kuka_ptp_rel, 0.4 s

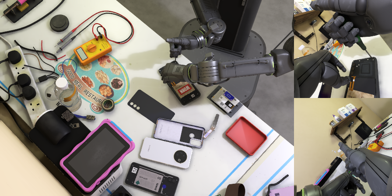R joints -19 0 -37 106 71 73 -1, 403 -113 131, 100 -1 8, -2 -99 11, 0, tips 58 78 67, 19 37 50, 4 35 44, -10 35 40, -24 33 47. L joints 44 15 -70 87 72 -49 -37, 425 -116 38, 0 -21 -98, 0 98 -21, 6, tips 12 -26 104, 13 -52 106, 5 -36 63, -8 -34 56, -18 -33 50. Torso joints 716. Base. Camera 1045 67 1380, -36 -16 -92, -34 94 -3

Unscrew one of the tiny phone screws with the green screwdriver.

R: PTP_REL {A1 -1.55, A2 10.50, A3 -2.68, A4 6.32, A5 5.04, A6 -10.65, A7 2.63}
L: PTP_REL {A1 0.01, A2 -0.01, A3 0.01, A4 -0.05, A5 0.04, A6 0.00, A7 -0.05}
L: GRIP(5.8)
